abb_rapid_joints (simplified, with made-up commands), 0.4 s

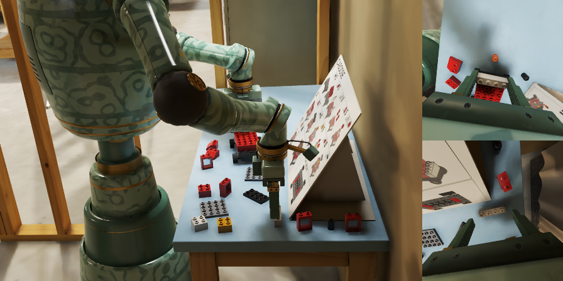R joints -13 63 -21 111 70 -79 82, 262 -403 789, 0 0 -100, -48 -88 0, 83. L joints 42 7 -71 81 71 -107 -10, 382 -4 798, 1 -1 -100, 94 -34 1, 63. Torso joints 399. Base. Camera -234 -1321 1440, 33 85 -42, 92 -39 -8
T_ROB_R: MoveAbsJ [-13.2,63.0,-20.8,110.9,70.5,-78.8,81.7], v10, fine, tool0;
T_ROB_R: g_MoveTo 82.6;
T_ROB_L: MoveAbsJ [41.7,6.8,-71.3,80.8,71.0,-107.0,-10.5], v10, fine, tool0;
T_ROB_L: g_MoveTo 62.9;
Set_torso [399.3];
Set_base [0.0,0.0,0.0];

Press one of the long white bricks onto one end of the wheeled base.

T_ROB_L: MoveAbsJ [41.4,6.1,-71.6,79.7,70.0,-105.9,-10.9], v20, fine, tool0;
T_ROB_L: g_MoveTo 52.8;
